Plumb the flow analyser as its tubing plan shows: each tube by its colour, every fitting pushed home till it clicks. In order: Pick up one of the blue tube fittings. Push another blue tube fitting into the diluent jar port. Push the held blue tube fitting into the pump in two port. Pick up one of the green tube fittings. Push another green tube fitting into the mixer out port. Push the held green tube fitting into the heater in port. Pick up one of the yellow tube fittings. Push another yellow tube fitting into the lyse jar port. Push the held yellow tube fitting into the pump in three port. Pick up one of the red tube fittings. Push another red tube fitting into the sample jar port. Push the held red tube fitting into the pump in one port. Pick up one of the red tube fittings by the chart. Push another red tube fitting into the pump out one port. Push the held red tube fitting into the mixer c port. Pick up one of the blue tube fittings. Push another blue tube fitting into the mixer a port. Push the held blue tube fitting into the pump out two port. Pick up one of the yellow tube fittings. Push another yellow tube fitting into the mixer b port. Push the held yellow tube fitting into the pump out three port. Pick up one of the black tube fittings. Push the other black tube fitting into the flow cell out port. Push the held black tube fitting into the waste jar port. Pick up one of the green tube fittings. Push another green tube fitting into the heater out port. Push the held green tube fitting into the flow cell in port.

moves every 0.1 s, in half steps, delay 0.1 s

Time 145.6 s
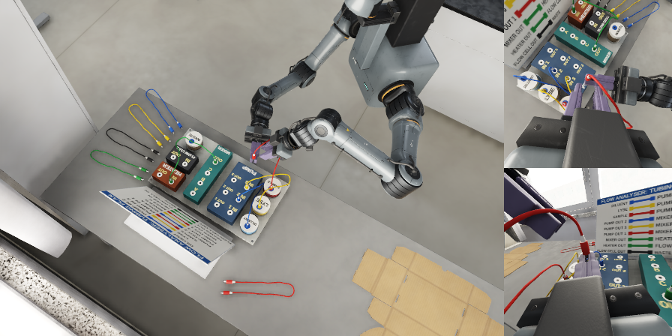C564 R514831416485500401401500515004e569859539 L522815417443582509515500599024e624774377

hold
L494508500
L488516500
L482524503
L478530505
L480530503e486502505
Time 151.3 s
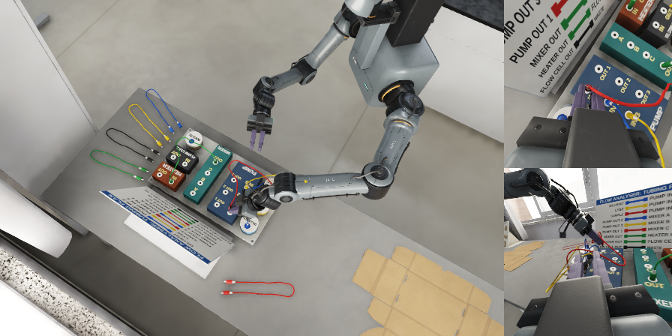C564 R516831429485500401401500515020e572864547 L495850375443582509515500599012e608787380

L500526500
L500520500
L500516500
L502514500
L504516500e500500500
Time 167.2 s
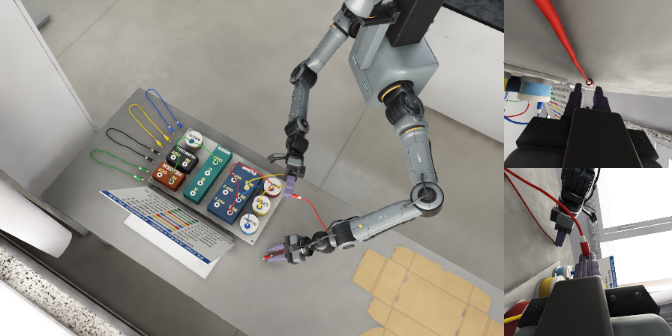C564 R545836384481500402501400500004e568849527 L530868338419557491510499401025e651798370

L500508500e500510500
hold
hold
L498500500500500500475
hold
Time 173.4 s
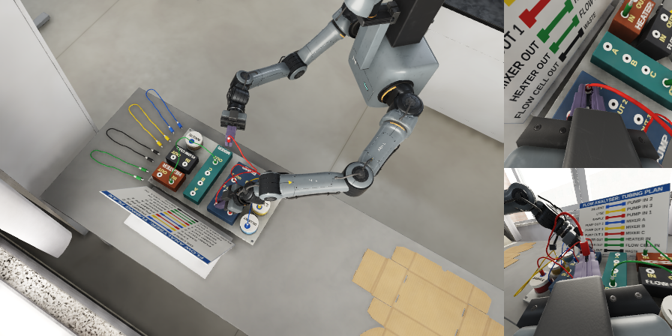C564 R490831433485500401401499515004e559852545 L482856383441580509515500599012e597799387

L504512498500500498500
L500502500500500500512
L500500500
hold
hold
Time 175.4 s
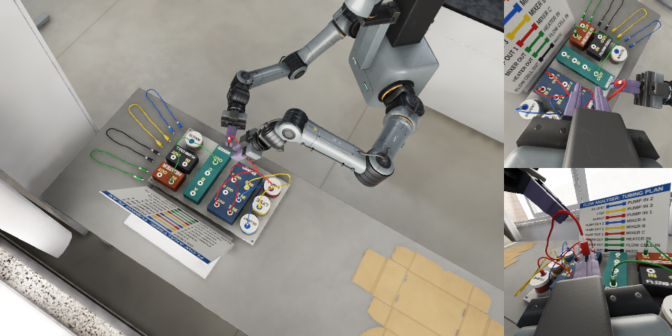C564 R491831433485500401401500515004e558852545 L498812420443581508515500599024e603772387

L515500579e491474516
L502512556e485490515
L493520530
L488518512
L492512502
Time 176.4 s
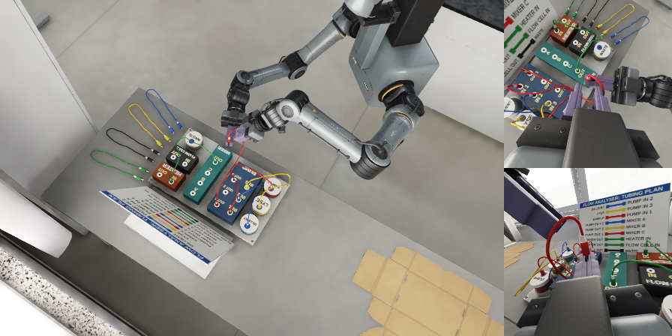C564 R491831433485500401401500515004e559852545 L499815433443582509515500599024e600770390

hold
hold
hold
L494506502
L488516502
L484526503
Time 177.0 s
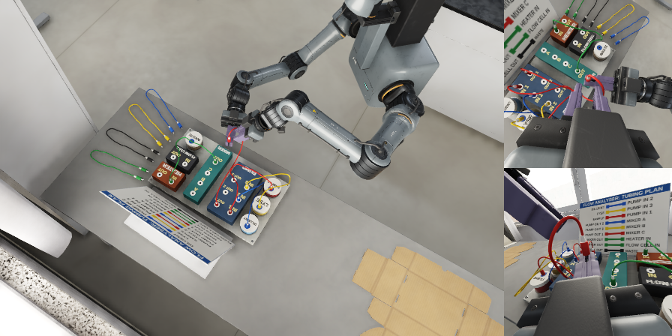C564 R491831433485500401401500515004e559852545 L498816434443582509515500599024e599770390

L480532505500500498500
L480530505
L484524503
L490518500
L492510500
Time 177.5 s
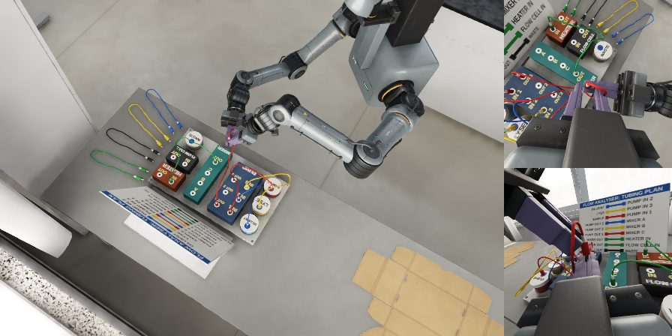C564 R491831433485500401401500515004e559852545 L493824435444582509515500599024e595774392

L496504500
hold
L500500500500500500476
hold
hold
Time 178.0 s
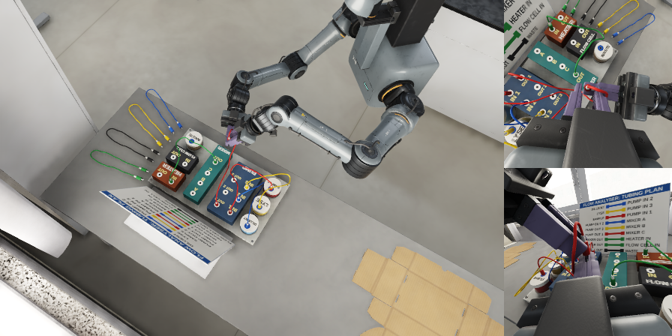C564 R491831433485500401401500515004e559852545 L492824435444582509515500599024e595774392

hold
hold
hold
hold
hold
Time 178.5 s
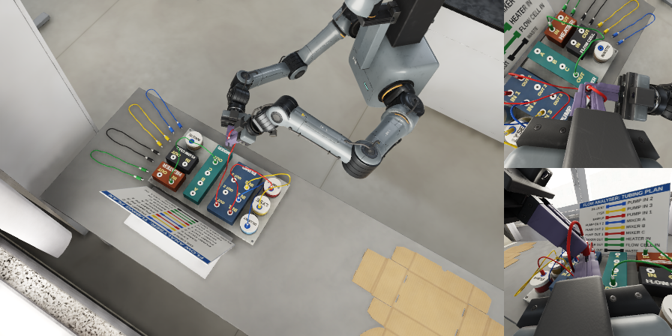C564 R491831433485500401401500515004e559852545 L492824435444582509515500599011e595774392

hold
hold
hold
R500500500500500500516
hold
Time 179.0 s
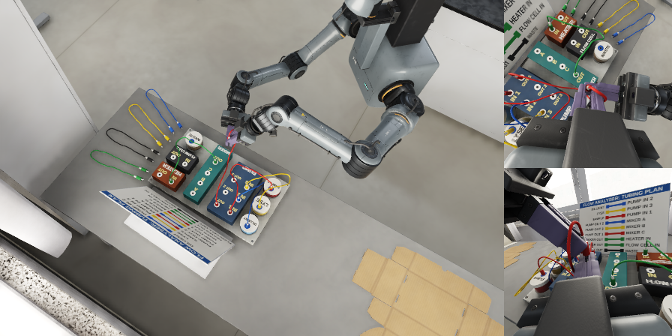C564 R491831433485500401401500515004e559852545 L492824435444582509515500599011e595774392

hold
hold
hold
hold
R500500502
R500500512 L498494500
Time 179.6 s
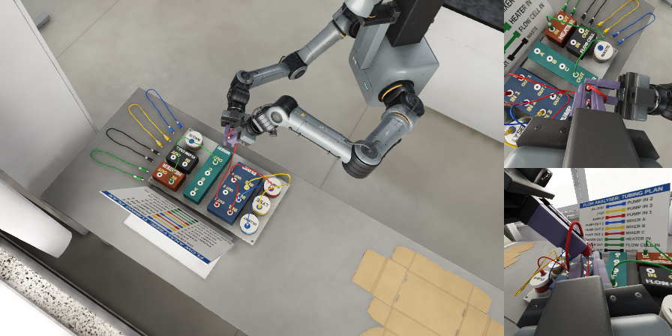C564 R491831433485500401401499515020e559852545 L492824435444582509515500599011e595774392

R503500526 L496488496
R506500542e511522520 L485492487
R508502550e513524524 L473502475
R506502544e509518524 L458518462
R505500528e505512516 L446530452
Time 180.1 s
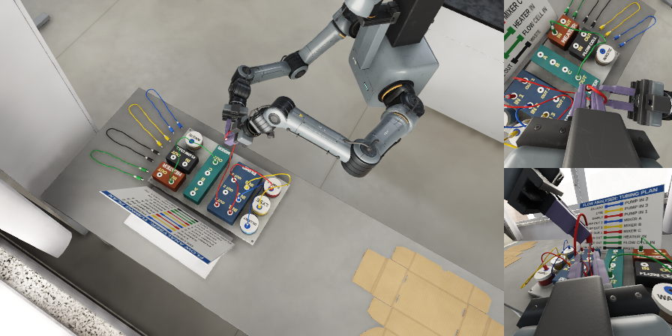C564 R492832443484501401401500516020e561857550 L488824431444582509515500599011e593774394

R502498512 L442540446
L446544450
R500500500 L456550458
L469556469e484522511
L479558481
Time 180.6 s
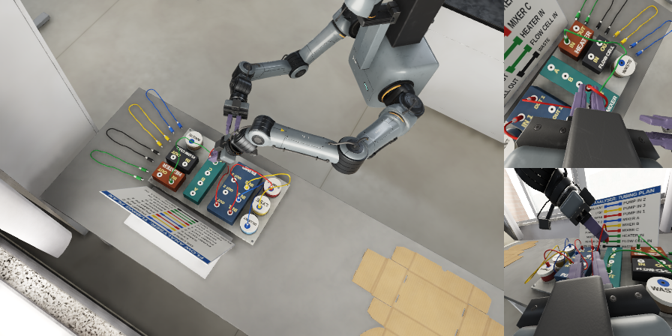C564 R492831445485500401401500515020e561858551 L474836417444582509515500599011e586781399

L488552490
L496538496
L500524498
hold
hold
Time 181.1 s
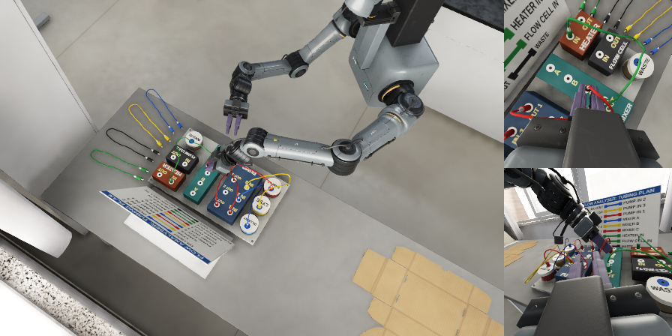C564 R492831445485500401401500515020e561858551 L472847416444582509515500599011e584785399

hold
L500500500
L500502500
L500514500
L500524500
L500526498
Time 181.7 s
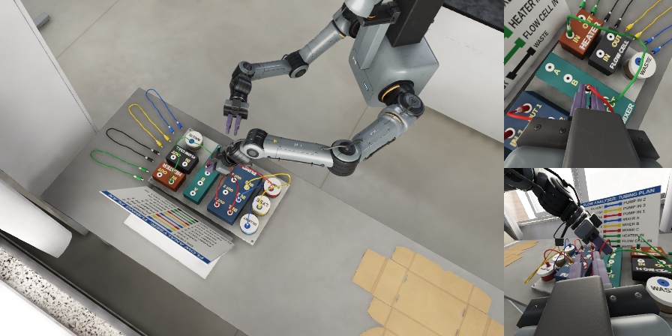C564 R492831445485500401401500515020e561858551 L472849416444582509515500599011e584787399

L500526498500500502500
L498522498
L500516500
L502514500
L504518500
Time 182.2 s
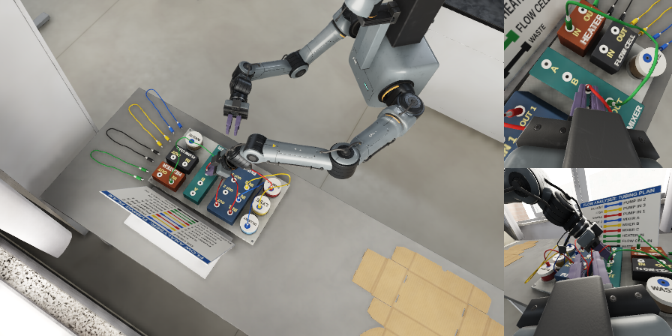C564 R492831445485500401401500515020e561858551 L471854415443581509515500599011e585790398

L506520498
L508524498
L508528498
L510532496
hold
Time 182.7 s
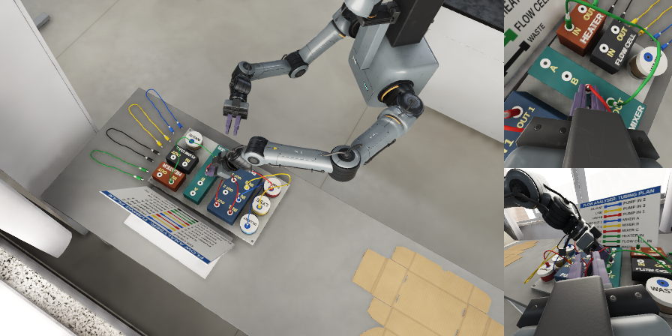C564 R492831445485500401401499515020e561858551 L472856415441580510516499599011e586791397

L510524496498500494500
hold
hold
R504492500 L506512498498500496500
R504482500 L502502500500500500513
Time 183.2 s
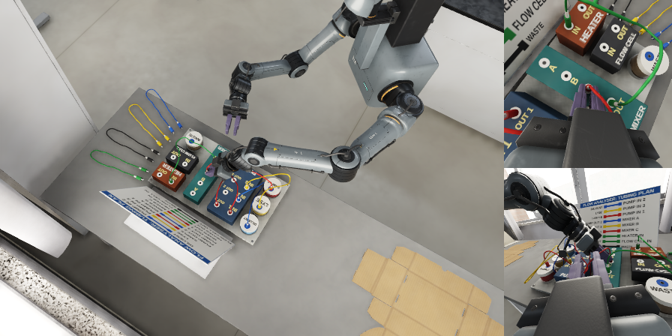C564 R492831445485500401401499515020e561858551 L472856415441580510516500599011e586791397

R502468500 L500500500
R500456500 L502498500
R498448500 L506490498
R500448500 L514476497e510480492
R502448500 L524458497e517472485
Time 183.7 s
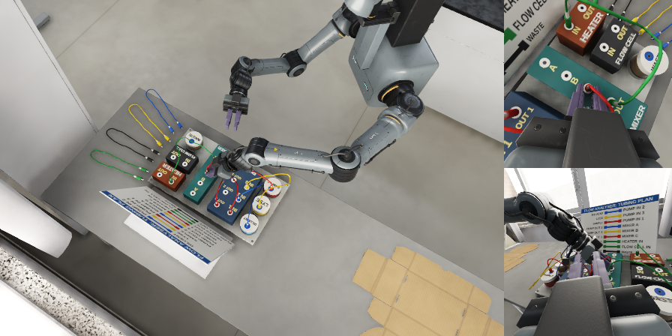C564 R492820445485500401401499515020e558853550 L472855415441580510516500599024e587790396

R500448500 L528442495e525468481
R500448500 L524426495500500502500
R500452500 L516410501500500506500
R500464500 L508398508502500512500
R500478500 L504394512505500520500
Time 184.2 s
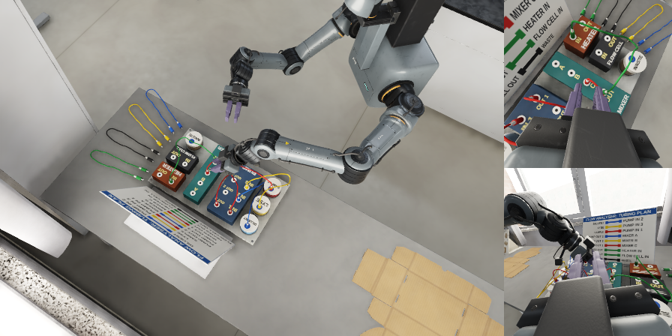C564 R492806445485500401401500515020e553848548 L478835415438578510516500599024e595781391

R500490500 L505392516505502526500e539474476
L507390518505500528500
L507392520505500530500
R500500500 L505402518505500528500
L502426512503500520500
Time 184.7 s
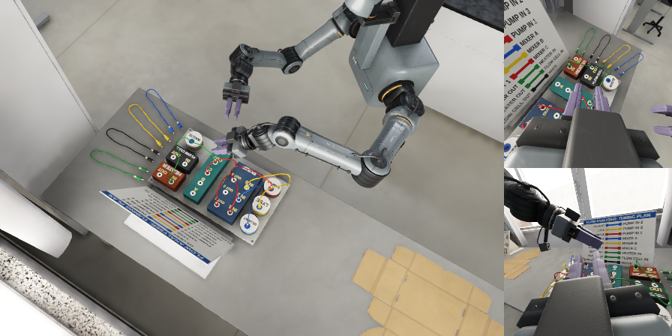C564 R492804445485500401401500515020e553847548 L480805419420559513516499599024e605776385

L500452508503500514500
L500478504
hold
L500500500
hold
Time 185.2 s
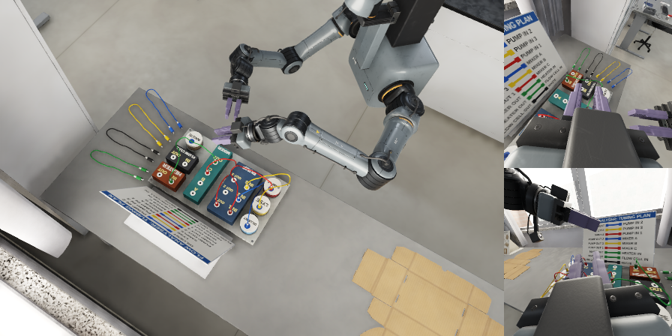C564 R492804445485500401401499515020e553847548 L480796421416552514516499599024e606776384

L500500500
B500497504
B501492511
B502485519
B503479527
B504474535
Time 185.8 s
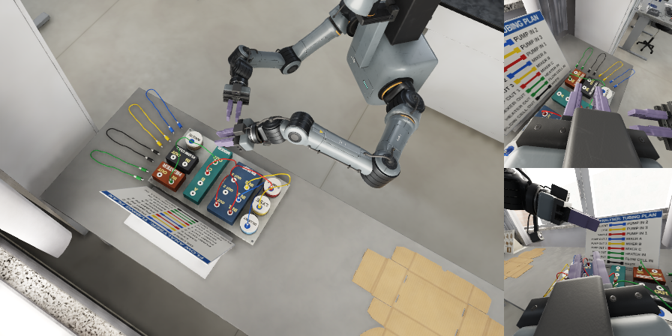C564 R494804443490500400400500510020e549847549 L483796417415552509510499599024e611776388

B505469541
B506463548
B507458554
B508455560
B509451565
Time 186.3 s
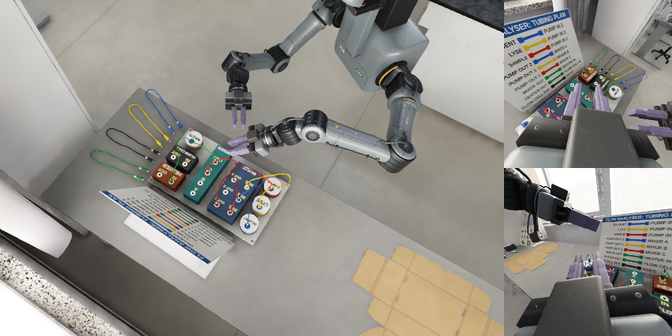C564 R502804435509501400400500491020e535847549 L496796408415552493491499600024e627776403

B510448569
B511445572
B511442576
B512441579
B512440580
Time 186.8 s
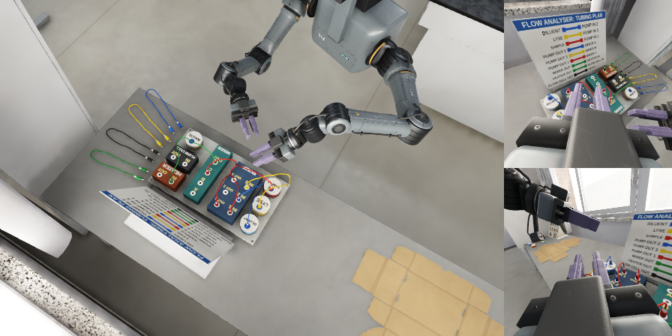C564 R515804426537501407407500463020e515847545 L517796399420552469463499593024e644776431

B512439581
B512439581
B512440580
B512441578
B511442577
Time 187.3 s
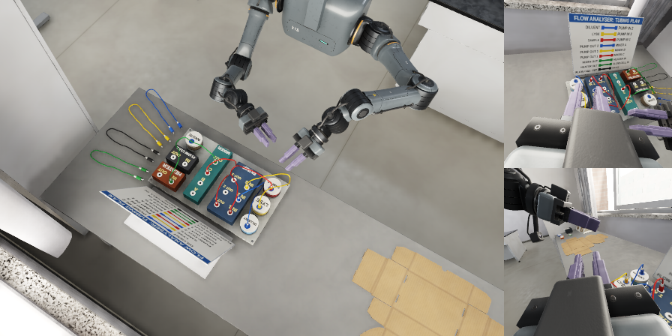C564 R532804421564501423423500436020e495847534 L542796396434552446436499577024e653776465

B511444574
B510447569
B509451565
B508455560
B507458555
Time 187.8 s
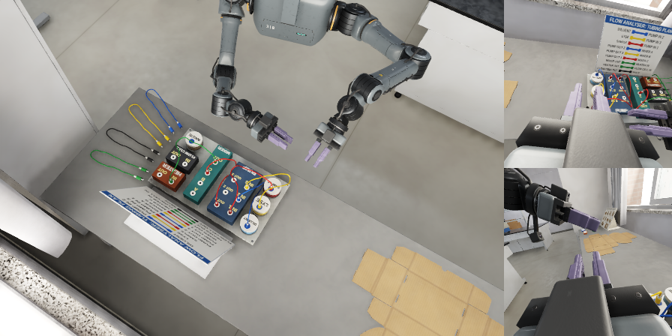C564 R547804421582501443443500418020e481847520 L563796399450552430418499558024e652776496

B506463549
B505468542
B504474535
B503479528
B502485520
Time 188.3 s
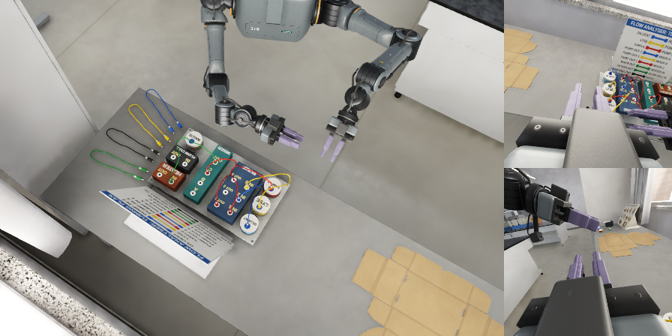C564 R555804422590500456456499410020e475847511 L575796404462552424410499544024e648776513

B501490512
hold
hold
hold
hold
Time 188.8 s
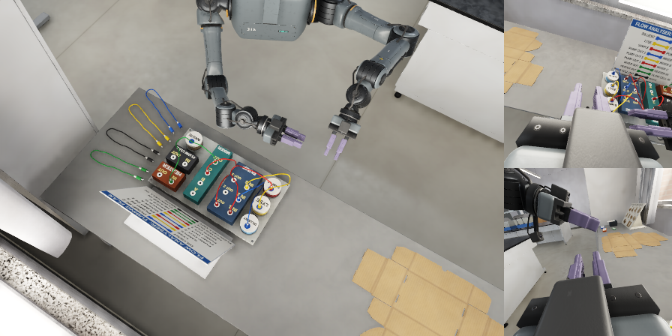C564 R556804423591500458458500409020e474847509 L577796404463552423410499543024e647776515

hold
hold
R486506495494502504500 L488508500498504496496
R470516489486506511500 L472520501496510492500
R443528480477512517500 L450534504492518488500
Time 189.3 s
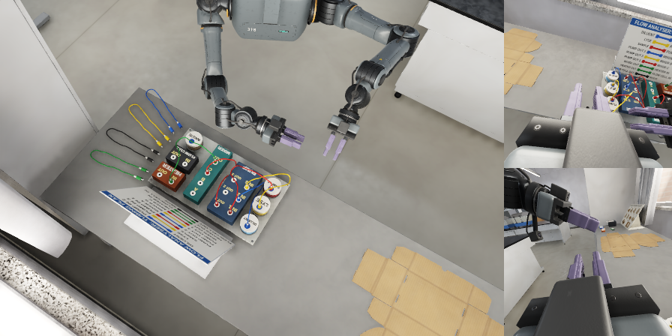C564 R553806422590502456456493410020e472848510 L574798404462552423411503546020e646777514

R419538475469514525500 L434544507489524484500
R401544474461516534500 L418554511487530480500
R391548474453518538500 L404560514483534479500e477514477
R389546480454516542500 L399558520481538479500e473514475
R392540490454514544500 L393552528479540479500e469516473
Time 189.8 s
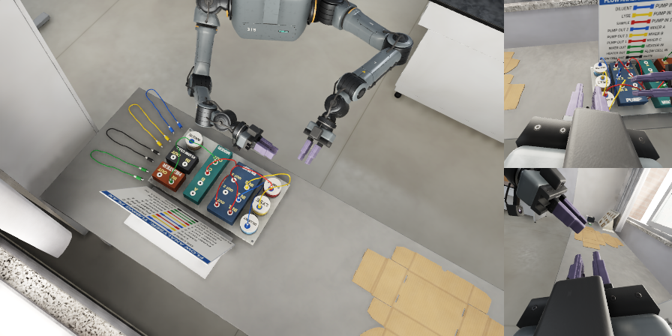C564 R526818415580509441454447429020e452853515 L550812408449550430431526568020e640781508

R394528498456510546500 L389544534477540481500e465510473
R396520506458508548500 L386532542475538483500
R400512514458506550500 L386518550473538485500
R403508522460502552500 L388510556473538485500
R407504530462500552500e423484539 L388502564471538487500e459496480
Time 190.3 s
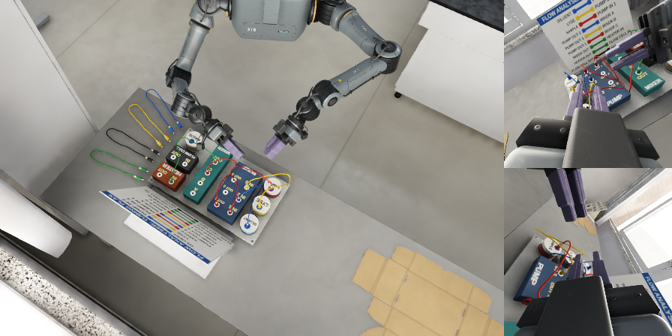C564 R498823418569517430485408463020e429852525 L519820420433544440466553578020e630784501

R409502536464498553500e426482545 L391498570472536491500e459494482
R412502543466494553500e422474549 L395496576470532493500e461502481
R412504551468490555500e420470557 L399498580470530497500e459506482
R412504559468488555500 L401498584468528499500e461508483
R415504567470488555500 L405496588468524501500e453510482
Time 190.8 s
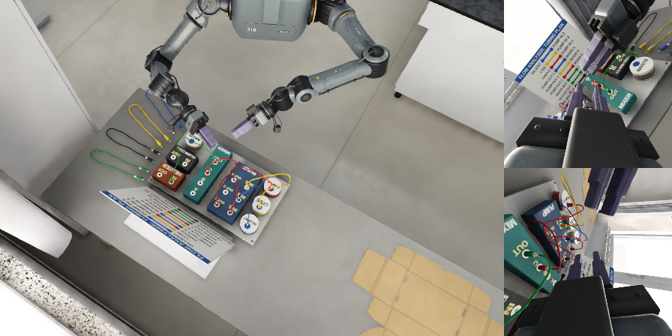C564 R473824431562528427537407496020e407845540 L489819442419532452492576564020e618784496

R417508573472486557500 L412496594466520503500e453510484
R419514579474482557500 L416496595464516503500
R423526583476480553500e446458600 L422496595464512503500
R427538585478480551500e474490597 L428496595464506505500
R433554587482480549500e499524588 L439506590464500503500
